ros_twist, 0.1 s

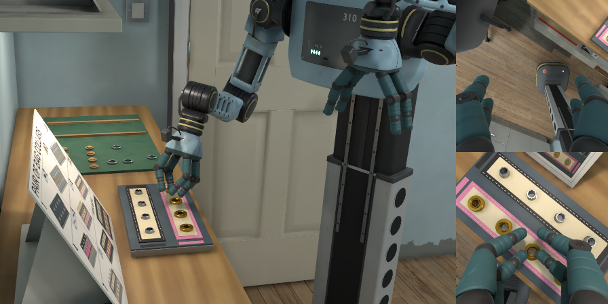R 459 -174 925, 42 7 -91, 15 -99 -1, 12, tips 19 -14 131, 19 14 131, -19 14 131, -19 -14 131. L 431 290 1209, 0 0 -100, 0 -100 0, 112, tips 19 66 131, 19 -66 131, -19 -66 131, -19 66 131. Base. Camera 1326 814 1494, -68 -65 -34, -70 71 5

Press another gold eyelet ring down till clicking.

right_twist: {linear: {x: 0.000, y: 0.001, z: -0.028}, angular: {x: 0.00, y: 0.00, z: 0.00}}
right_gripper: {position: 0.013}
right_thumb: {thumb_x: 0.000, thumb_y: 0.000, thumb_z: 0.000}
right_index: {index_x: 0.000, index_y: 0.000, index_z: 0.000}
right_middle: {middle_x: 0.000, middle_y: 0.000, middle_z: 0.000}
right_ring: {ring_x: 0.000, ring_y: 0.000, ring_z: 0.000}
left_twist: {linear: {x: 0.000, y: 0.000, z: 0.000}, angular: {x: 0.00, y: 0.00, z: 0.00}}
left_gripper: {position: 0.112}
left_thumb: {thumb_x: 0.000, thumb_y: 0.000, thumb_z: 0.000}
left_index: {index_x: 0.000, index_y: 0.000, index_z: 0.000}
left_middle: {middle_x: 0.000, middle_y: 0.000, middle_z: 0.000}
left_ring: {ring_x: 0.000, ring_y: 0.000, ring_z: 0.000}
cmd_vel: {linear: {x: 0.000, y: 0.000}, angular: {z: 0.00}}
